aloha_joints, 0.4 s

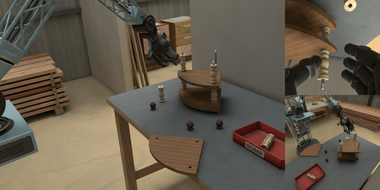R joints -4 40 8 89 -10 14 -82, 952 149 232, 59 13 -80, -16 99 3, 43, tips 0 -34 176, 30 31 178, 0 32 178, -30 31 178. Torso joints 475. Base. Camera 32 -1014 684, 49 78 -39, 82 -57 -10
[-0.064, 0.697, 0.134, 1.562, -0.181, 0.243, -1.425, 0.28, 0.000, -0.034, 0.176, 0.030, 0.031, 0.178, 0.000, 0.032, 0.178, -0.030, 0.031, 0.178, 0.475, 0.000, 0.000, 0.000]

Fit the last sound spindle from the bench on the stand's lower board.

[-0.245, 0.693, -0.059, 1.850, -0.158, -0.199, -1.381, 0.28, 0.000, -0.034, 0.176, 0.030, 0.031, 0.178, 0.000, 0.032, 0.178, -0.030, 0.031, 0.178, 0.475, 0.000, 0.000, 0.000]
